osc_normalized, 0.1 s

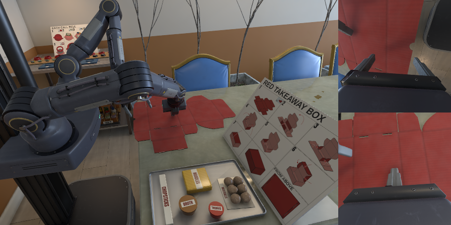R 537 103 22, 0 55 -84, 100 1 1, 0. L 367 160 30, 34 0 -94, -94 -1 -34, 110. Base. Camera 421 -770 571, 9 85 -52, 99 -14 -5

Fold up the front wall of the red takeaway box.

[0.000, 0.001, -0.019, 0.000, 0.000, 0.000, 1.00, 0.001, 0.004, -0.014, 0.000, 0.000, 0.000, -1.00, 0.000, 0.000, 0.000]
